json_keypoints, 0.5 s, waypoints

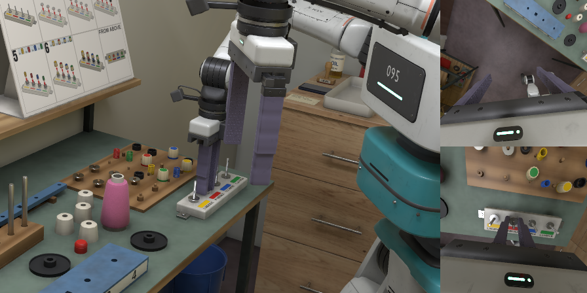R 400 -267 37, 0 0 -100, -63 -78 0, 24. L 496 290 342, 0 0 -100, 0 -100 0, 128. Camera 775 1157 696, -25 -90 -36, -97 23 11
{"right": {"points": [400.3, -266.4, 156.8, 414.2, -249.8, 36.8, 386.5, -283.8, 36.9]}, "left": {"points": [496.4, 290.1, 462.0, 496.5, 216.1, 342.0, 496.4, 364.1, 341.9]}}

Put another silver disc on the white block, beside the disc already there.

{"right": {"points": [400.0, -266.8, 157.0, 419.0, -244.2, 37.0, 382.0, -289.9, 36.9]}, "left": {"points": [497.0, 289.1, 461.9, 497.0, 215.0, 341.9, 497.1, 363.0, 341.9]}}
